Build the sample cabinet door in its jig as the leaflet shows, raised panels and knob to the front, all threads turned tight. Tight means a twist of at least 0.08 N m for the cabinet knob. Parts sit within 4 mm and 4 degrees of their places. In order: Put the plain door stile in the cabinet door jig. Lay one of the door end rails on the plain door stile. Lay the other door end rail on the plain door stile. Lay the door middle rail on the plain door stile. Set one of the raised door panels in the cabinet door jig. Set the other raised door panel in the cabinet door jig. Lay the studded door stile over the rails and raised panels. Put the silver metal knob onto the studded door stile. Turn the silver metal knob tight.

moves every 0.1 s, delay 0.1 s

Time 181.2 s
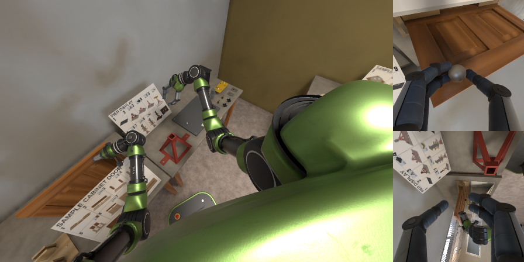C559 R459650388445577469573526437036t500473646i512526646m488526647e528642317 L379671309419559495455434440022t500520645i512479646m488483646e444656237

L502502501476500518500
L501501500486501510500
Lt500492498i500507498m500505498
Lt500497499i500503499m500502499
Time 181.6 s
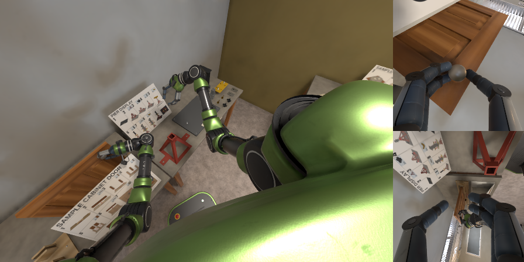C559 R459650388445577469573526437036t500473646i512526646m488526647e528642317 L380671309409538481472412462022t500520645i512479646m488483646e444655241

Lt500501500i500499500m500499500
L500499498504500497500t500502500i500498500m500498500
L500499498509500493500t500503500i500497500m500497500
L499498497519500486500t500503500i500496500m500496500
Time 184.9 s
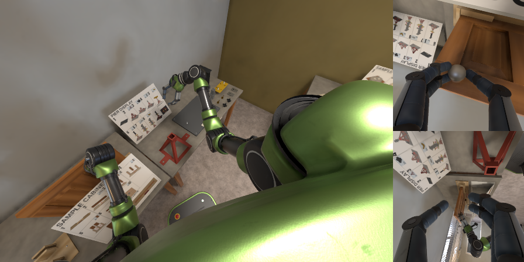C559 R459650388445577469573526437036t500473646i512526646m488526647e527642317 L379672308455579542440508420022t500520644i512479647m488482646e443658225

L504500504457500533500
L503501503457500533500
L503502503458500532500
L503502502459500530500
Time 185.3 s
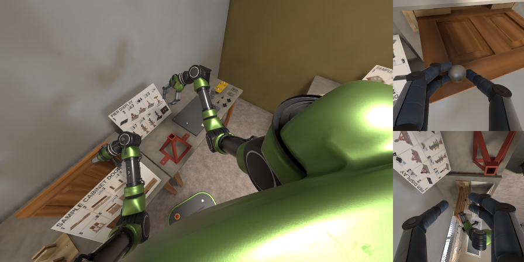C559 R459650388445577469573526437036t500473646i512526646m488526647e528642317 L379671309425566503450446432022t500520644i512480647m488482646e444656235

L502502502466501525500
L502502501475501518500
L501501500486501510500t500494499i500508498m500503499
Lt500495499i500506498m500502499
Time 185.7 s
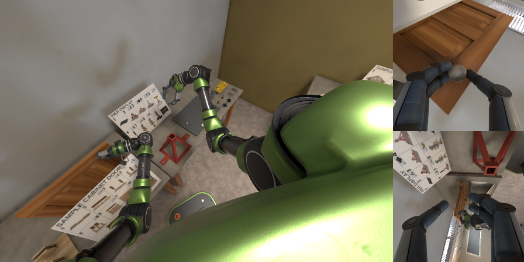C559 R459650388445577469573526437036t500473646i512526646m488526647e528642317 L380671309410540482470414460022t500520644i512480647m488483646e444655240

L500500499t500498500i500503500m500501500
Lt500500499i500499500m500499500
L500499499504500497500t500501499i500498500m500498500
L499499498509500493500t500502500i500497500m500497500
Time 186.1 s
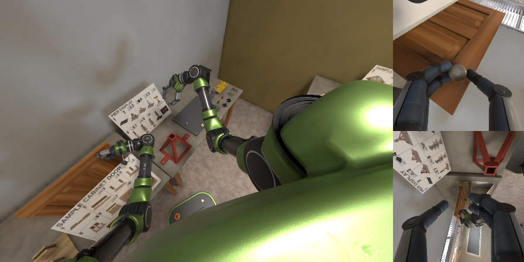C559 R459650388445577469573526437036t500473646i512526646m488526647e528642317 L380671309409537481472412462024t500522645i512479647m488482646e444655241

L499498497519500486500t500503500i500496500m500496500
L498497496529500479500t500505501i500495500m500493500
L498496495537500473500t500505500
L497497495541500469500t500503501
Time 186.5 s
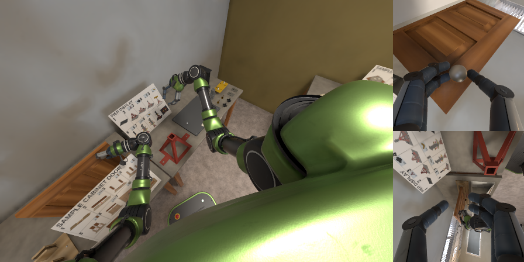C559 R459650388445577469573526437036t500473646i512526646m488526647e528642317 L380672309415552490460425447031t500525645i512475647m488478646e444656238

L497497495542500468500
L497498495543500468500
L497499495543500468500
L498500495543500468500
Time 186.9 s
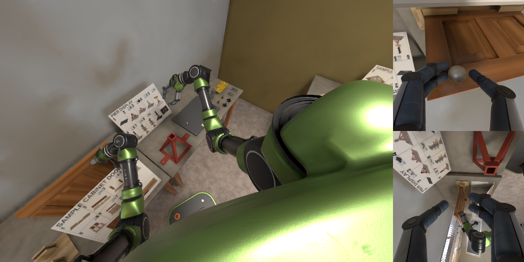C559 R459650388445577469573526437036t500473646i512526646m488526647e528642317 L379672308440577523441478422037t500528646i512473647m488474646e443658229

L498500495542500468500
L499501495542500468500
L499502496542500468500
L500502496541500469500t500497500i500503500m500502501
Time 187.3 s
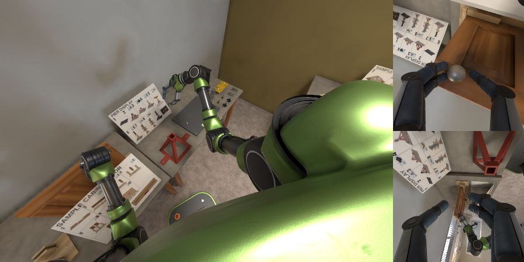C559 R459650388445577469573526437036t500473646i512526646m488526647e528642317 L379672308470572562445540427037t500528646i512473647m488474646e444659217

L500501497534500475500t500494500i500505500m500504501
L500500497525500482500i500505500m500505500
L500500499515500490500t500494500i500505500m500506500
Lt500494500i500506500m500506500
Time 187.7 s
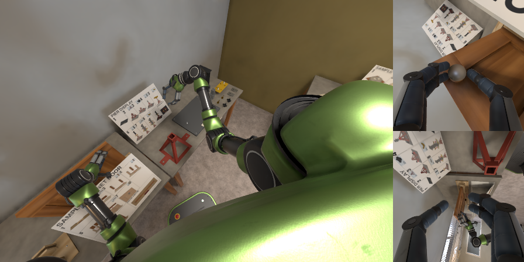C559 R459650388445577469573526437036t500473646i512526646m488526647e528642317 L379672308489547588465581453029t500523646i512477647m488476647e450659210

Lt500497500i500502500m500505500
Lt500500499i500500499m500506500
Lt500495498i500504499m500503499
Lt500491497i500508498m500505498
Lt500490497
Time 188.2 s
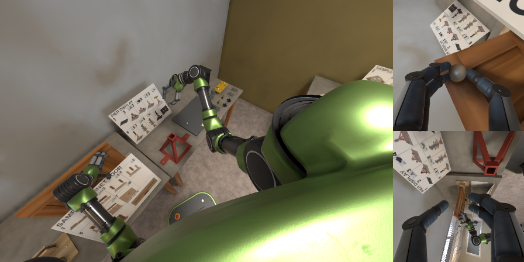C559 R459650388445577469573526437036t500473646i512526646m488526647e528642317 L379672308490542590468585458022t500520645i512479647m488482647e451659209

L501499499498500501500i500508498
L501498499494500504500
L501498500486500510500m500505498
L502497501476500518500
L502497502467500525500
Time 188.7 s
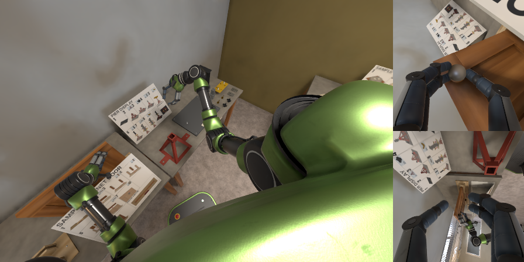C559 R459650388445577469573526437036t500473646i512526646m488526647e528642317 L379672308488550586462578449022t500520645i512479647m488482647e448659211

L502496502461500529500t500491497i500509497
L502496503458500531500t500490497i500510497m500506498
L503497503457500532500t500489497i500511497m500507498
L504498503457500533500
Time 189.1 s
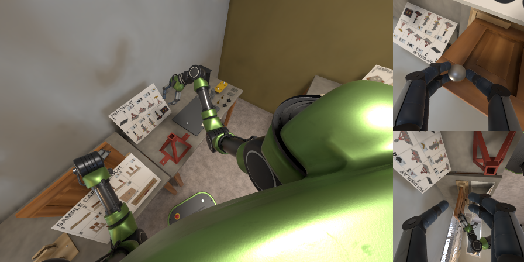C559 R459650388445577469573526437036t500473646i512526646m488526647e528642317 L379672308466575557443532424021t500519645i512479647m488482646e443659221

L504499503457500533500
L504500504457500533500
L504501504457500532500
L504502504457500532500
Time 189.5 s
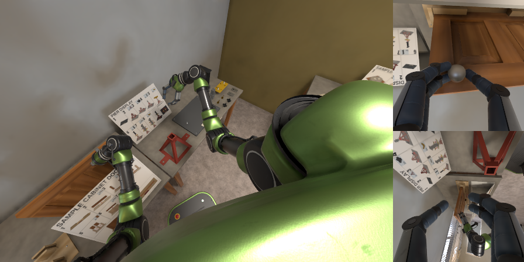C559 R459650388445577469573526437036t500473646i512526646m488526647e528642317 L379671309436575517443468424021t500519645i512479647m488482646e443657232

L503503503458500531500
L503503502462500528500
L502503501470501522500
L501502500480501514500
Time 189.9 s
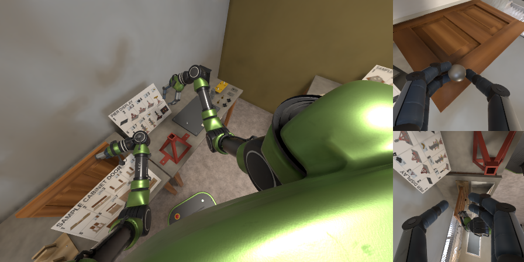C559 R459650388445577469573526437036t500473646i512526646m488526647e528642317 L380671309413548486464421451021t500519646i512479647m488483646e444655240

L500502499489501507500
L500501499t500493498i500507498m500504499
Lt500499500i500501500m500501500
L500500499502500498500t500501500i500499500m500499500
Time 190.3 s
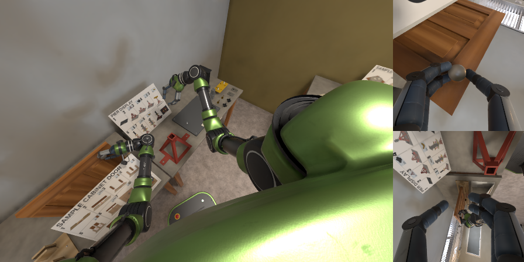C559 R459650388445577469573526437036t500473646i512526646m488526647e528642317 L380671309409537481472412462022t500520646i512479647m488482647e444655241

L499500499507500495500t500502500i500497500m500497500
L499499498514500490500t500503500i500496500m500496500
L498498496524500482500t500506500i500494500m500492500
L498497495533500475500t500507499i500496500
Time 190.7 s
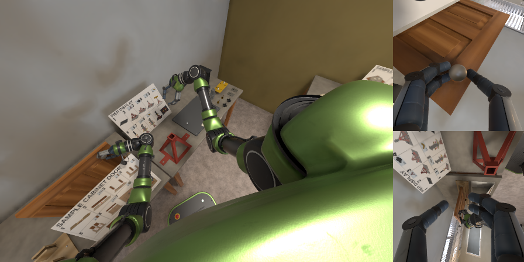C559 R459650388445577469573526437036t500473646i512526646m488526647e528642317 L380672309412545485466418454028t500523646i512476647m488479647e444655239

L497496495539500471500t500505500
L497497495542500469500t500502500
L497498495543500468500
L497499495543500468500
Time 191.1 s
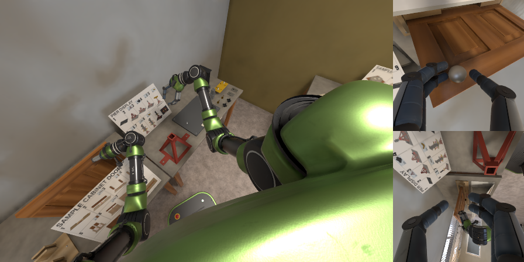C559 R459650388445577469573526437036t500473646i512526646m488526647e528642317 L379672309430571509446455428038t500529646i512473647m488474647e443657233

L497499495543500468500
L498500495542500468500
L499500495543500468500
L499501496542500468500
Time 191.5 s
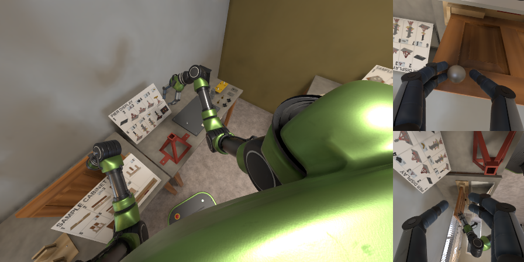C559 R459650388445577469573526437036t500473646i512526646m488526647e528642317 L379672308463576553442525422038t500529646i512473647m488473647e444659219

L499502496542500469500
L499501497538500472500t500494500i500506500m500506500
L500501497530500478500
L500500498520500486500t500494500i500506500m500506500
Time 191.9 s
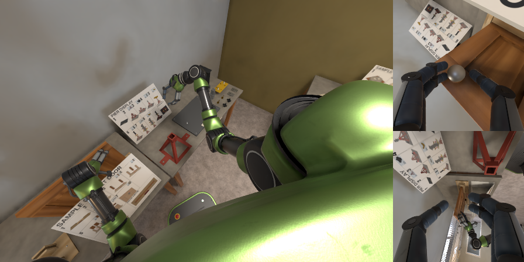C559 R459650388445577469573526437036t500473646i512526646m488526647e528642317 L379672308484555582458571444037t500528646i512473647m488474647e448659211

L501500498510500493500t500494500i500506500m500506500
Lt500494500i500501500m500506500
Lt500499499m500506499
Lt500497499i500504499m500502499
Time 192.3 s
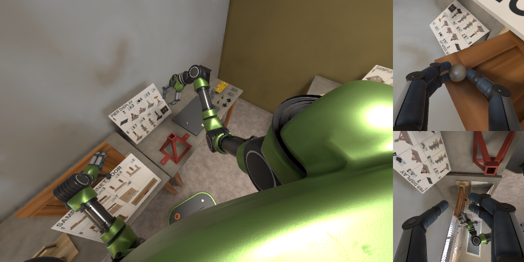C559 R459650388445577469573526437036t500473646i512526646m488526647e528642317 L379672308490542590468585457024t500521646i512478648m488481647e451659209

Lt500493497i500509497m500504498
L500500499498500501500t500490497i500510497m500505498
L500499500494500504500
L501498500486500510500m500505498
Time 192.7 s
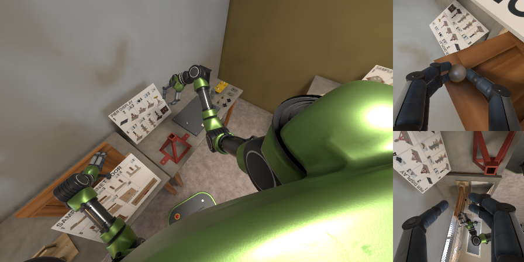C559 R459650388445577469573526437036t500473646i512526646m488526647e528642317 L379672308490543590468584456022t500520645i512479647m488482647e451659209

L502497501476501518500
L502497502467501525500m500506498
L502496502461500529500t500491497i500510497
L503497503458500531500t500490497i500511497m500507498
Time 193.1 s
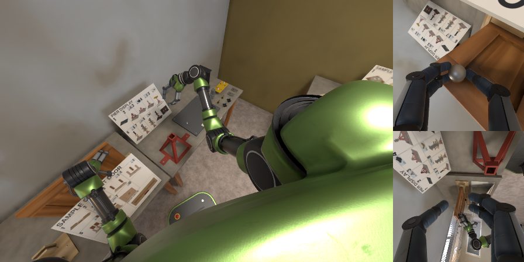C559 R459650388445577469573526437036t500473646i512526646m488526647e528642317 L379672308476567570449553432021t500519645i512479647m488483646e445659215

L503497503457500532500
L503498504457500533500
L504499504457500533500
L504500504457500533500
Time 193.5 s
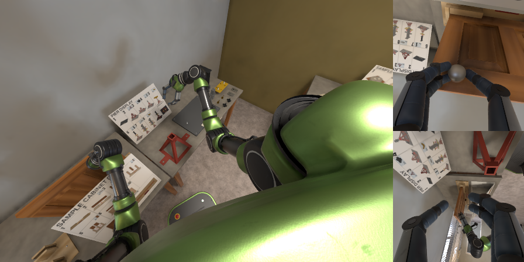C559 R459650388445577469573526437036t500473646i512526646m488526647e528642317 L379672308451579536440500420021t500519645i512479647m488483646e443658224

L504501503457500532500
L503502503457500532500
L503503503458500531500
L503503502462501528500
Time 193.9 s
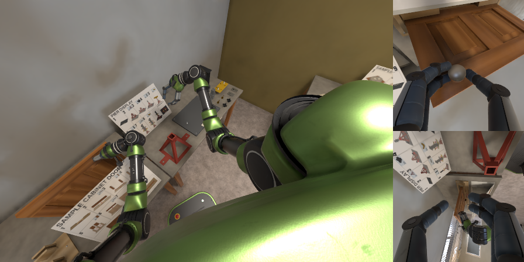C559 R459650388445577469573526437036t500473646i512526646m488526647e527642317 L379671309419559495456434439021t500519645i512479647m488483646e444656237

L502503501471501521500
L501503500481501514500
L500502499490501507500
L500501499t500493498i500507498m500504499
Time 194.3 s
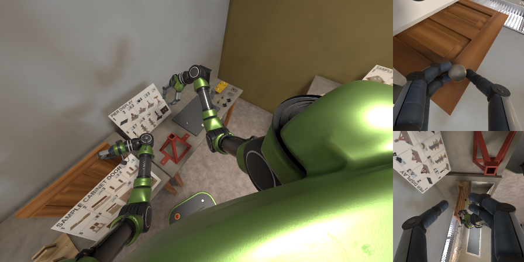C559 R459650388445577469573526437036t500473646i512526646m488526647e528642317 L380671309409538481472412461021t500520645i512479647m488483646e444655241

Lt500499500i500501500m500501500
L500501499502500498500t500501500i500499500m500499500
L499500498506500495500t500502500i500497500m500497500
L499499498513500490500t500503500i500496500m500496500
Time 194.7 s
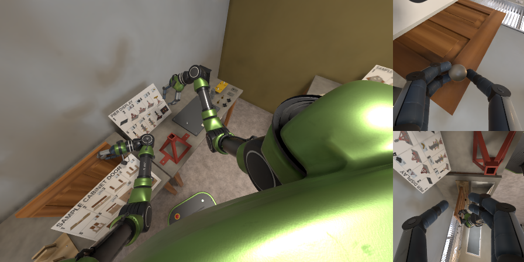C559 R459650388445577469573526437036t500473646i512526646m488526647e528642317 L380672309409538482471413461024t500522646i512478647m488482647e444655241

L498498497524500482500t500506500i500494500m500492500
L498497496533500475500t500507500m500493500
L497496495539500471500t500504500i500498500m500494500
L497496494542500469500i500500499
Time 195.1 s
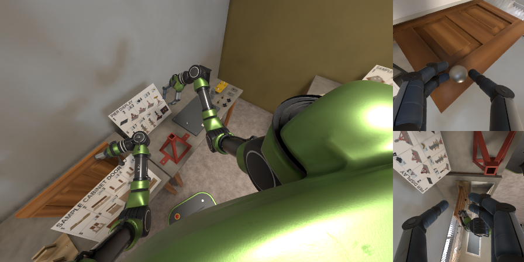C559 R459650388445577469573526437036t500473646i512526646m488526647e528642317 L379672309420560496454436439037t500528646i512473647m488475647e444656237

L497498494543500468500
L497499495543500468500
L497499495542500468500
L498500495542500468500
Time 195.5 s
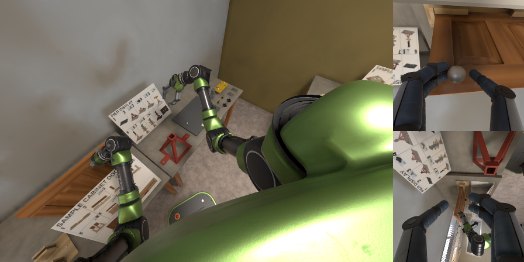C559 R459650388445577469573526437036t500473646i512526646m488526647e528642317 L379672308451579538440502420038t500529646i512473646m488473647e443658225

L499500496543500468500
L499501496543500468500
L499501496542500468500
L499501496538500472500t500494499i500504500m500505500
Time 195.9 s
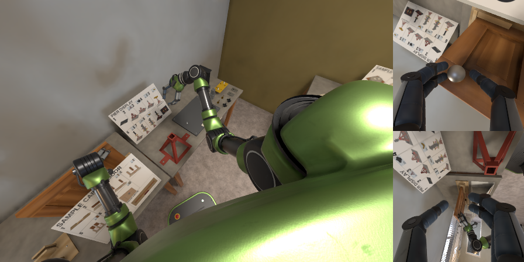C559 R459650388445577469573526437036t500473646i512526646m488526647e528642317 L379672308479563575452561436038t500529646i512473646m488473647e446659213

L500501497529500478500
L500501498520500486500t500494500i500504500m500505500
Lt500495500i500504500m500505500
L501500499504500497500t500496500i500505500m500505500
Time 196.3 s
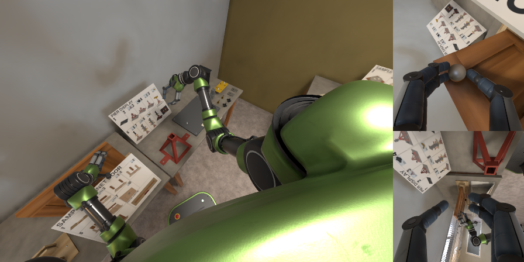C559 R459650388445577469573526437036t500473646i512526646m488526647e528642317 L379672308490543590467584456028t500523645i512477646m488478647e450659210

L501500499501500499500t500495500i500499500m500505500
Lt500500499i500499500m500505500
Lt500498499i500503499m500502499
L501499500498500502500t500494498i500507498m500504498
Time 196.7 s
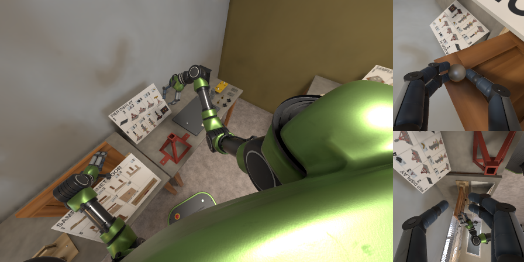C559 R459650388445577469573526437036t500473646i512526646m488526647e528642317 L379672308491542590469585458025t500521645i512477647m488481647e451659209

L501499500494500505500t500492498i500509498m500505498
L501498500486500510500i500507498
L501497501476501518500
L502497502467501525500t500493498
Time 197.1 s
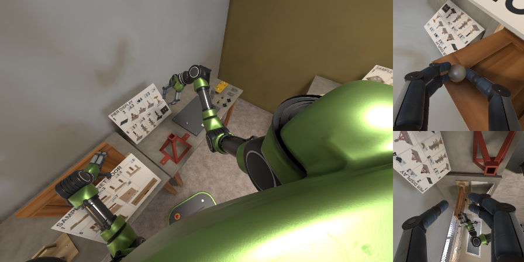C559 R459650388445577469573526437036t500473646i512526646m488526647e528642317 L379672308486553584460574446022t500520645i512478646m488482646e448659211

L502497502461500529500t500492497i500508498m500505498
L503497503458499531500t500491497i500509498m500506498
L503497503457499532500t500491497i500510498m500507498
L504498504457500533500
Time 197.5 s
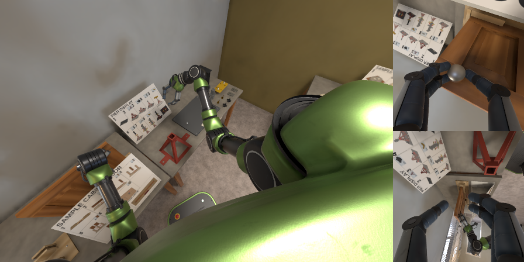C559 R459650388445577469573526437036t500473646i512526646m488526647e528642317 L379672308466575557443531424021t500519645i512478646m488482646e444659218

L504499504457500532500i500510497
L504500504457500532500
L504501504457500532500
L504502503457500532500
